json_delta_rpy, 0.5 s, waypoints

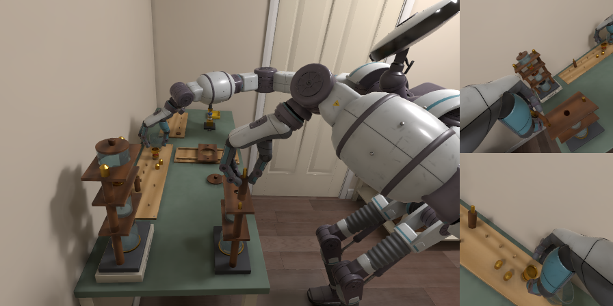R 959 -290 85, 1 0 -100, 99 10 1, 49, tips 21 23 153, 33 92 155, 9 93 154. L 645 306 316, 0 1 -100, -100 7 0, 13, tips 21 -41 153, 34 -74 154, 9 -74 154. Base. Camera 745 845 679, -10 -87 -49, -99 7 8

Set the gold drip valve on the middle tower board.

{"right": {"position": {"x": 1.2, "y": 0.7, "z": -26.0}, "grip": 0.36, "thumb": {"thumb_x": 0.0, "thumb_y": 3.5, "thumb_z": 0.0}, "index": {"index_x": 0.0, "index_y": -4.5, "index_z": 0.0}, "middle": {"middle_x": 0.0, "middle_y": -3.0, "middle_z": 0.0}}, "left": {"position": {"x": 1.7, "y": -0.8, "z": -20.2}, "grip": 0.00, "thumb": {"thumb_x": -0.2, "thumb_y": -7.2, "thumb_z": -2.0}, "index": {"index_x": -0.3, "index_y": 1.4, "index_z": -0.5}, "middle": {"middle_x": -0.5, "middle_y": 5.9, "middle_z": -3.1}}, "base": {"forward": 0.1, "left": 0.0, "turn_left": 0.0}}
